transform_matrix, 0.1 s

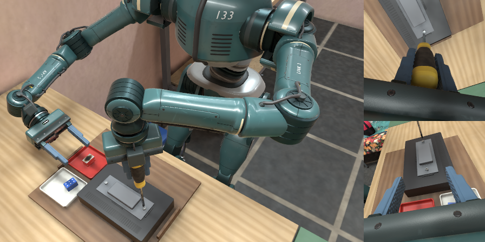R 530 -145 135, 0 93 -37, 100 0 -1, 66. L 524 84 223, 1 0 -100, -76 65 -1, 29. Base. Camera 781 375 773, -58 -39 -72, -56 83 0
right matrix: 0.008 1.000 -0.004 0.530 0.371 0.001 0.929 -0.145 0.929 -0.009 -0.371 0.135; gripper: 0.066
left matrix: -0.645 -0.764 0.007 0.524 -0.764 0.645 -0.001 0.084 -0.004 -0.006 -1.000 0.223; gripper: 0.029
base: 0.000 0.000 0.000

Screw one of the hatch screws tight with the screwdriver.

left matrix: -0.218 -0.976 0.007 0.526 -0.976 0.218 0.001 0.084 -0.003 -0.006 -1.000 0.224; gripper: 0.000
